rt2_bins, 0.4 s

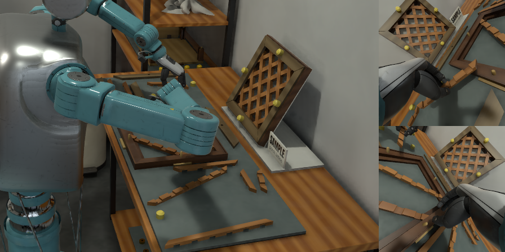R 481 -88 83, 0 1 -100, 94 34 0, 26, tips 15 26 124, 21 67 126, 5 67 126. L 555 257 82, 0 0 -100, -88 47 0, 11, tips 15 -32 124, 21 -58 126, 4 -59 125. Base. Camera -177 -1454 965, 38 79 -48, 92 -39 8

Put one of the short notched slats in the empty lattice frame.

0 184 68 128 129 127 67 187 128 128 128 128 128 128 128 128 128 119 94 128 129 128 28 255 128 128 128 128 128 128 128 128 128 128 128 128
